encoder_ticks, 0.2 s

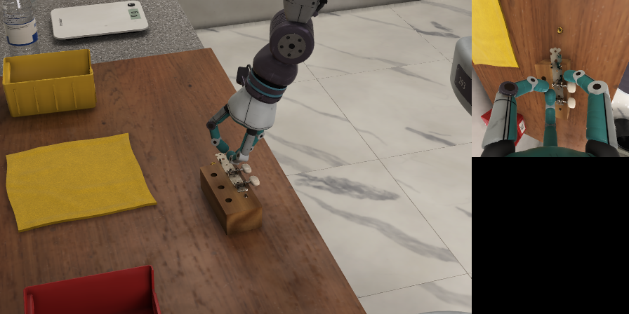R joints 19 56 112 -12 -165, 470 -143 70, 38 -13 -91, -75 54 -39, 18, tips 0 -10 111, 24 14 123, -8 5 111. Torso joints 682. Camera 735 823 762, -23 -79 -57, -96 28 -1
2268,2683,3323,1912,171,18,0,-10,111,24,14,123,-8,5,111,682

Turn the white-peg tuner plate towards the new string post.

2268,2699,3322,1897,171,18,0,-10,112,25,14,123,-8,5,111,682
